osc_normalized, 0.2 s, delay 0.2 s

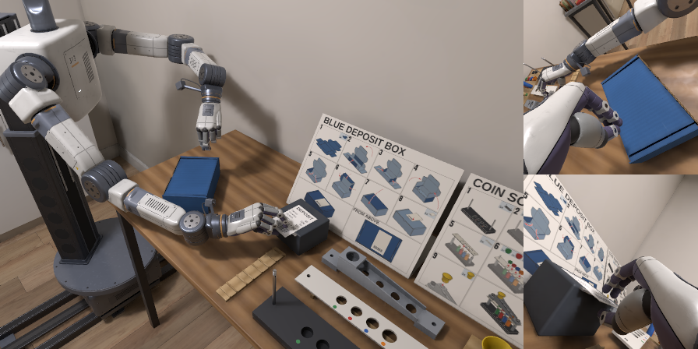R 784 -449 858, 84 6 -53, 53 4 85, 24, tips 15 27 124, 24 65 126, 6 65 126, -10 40 66, -21 39 60. L 548 -144 920, 0 0 -100, 4 100 0, 0, tips 15 -42 124, 24 -51 126, 7 -52 125, -10 -41 61, -21 -40 55. Base. Camera 769 -1182 1553, -3 81 -58, 100 4 0

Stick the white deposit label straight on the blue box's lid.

[0.000, 0.000, 0.000, 0.000, 0.000, 0.000, 0.77, 0.000, 0.007, 0.000, 0.000, 0.000, 0.000, 0.000, -0.009, 0.006, 0.000, 0.000, 0.000, 0.000, 0.000, 0.000, 0.000, 0.000, 0.000, 0.000, 0.000, 0.000, 1.00, 0.000, 0.000, 0.000, 0.000, 0.000, 0.000, 0.000, 0.000, 0.000, 0.000, 0.000, 0.000, 0.000, 0.000, 0.000, 0.000, 0.000, 0.000]
